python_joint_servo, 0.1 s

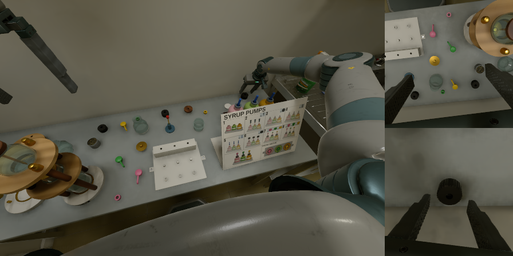R joints 84 51 -115 59 -86 44 -156, 751 -579 854, 33 -8 -94, 22 97 0, 66. L joints 130 51 -99 118 -57 98 -113, 454 258 1281, 0 0 -100, 0 100 0, 128. Torso joints 774. Base. Head -15 55. Camera 125 -19 1488, 55 -15 -82, -26 -97 0
right.servo_j([1.472, 0.896, -2.011, 1.033, -1.502, 0.772, -2.726])
right.gripper.move(0.066)
left.servo_j([2.276, 0.895, -1.730, 2.065, -0.999, 1.712, -1.964])
left.gripper.move(0.128)
torso.move(0.774)
base.move(0.000, 0.000, 0.000)
head.move(-0.263, 0.961)

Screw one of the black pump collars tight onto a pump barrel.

right.servo_j([1.419, 0.873, -2.000, 0.986, -1.489, 0.736, -2.747])
head.move(-0.264, 0.961)
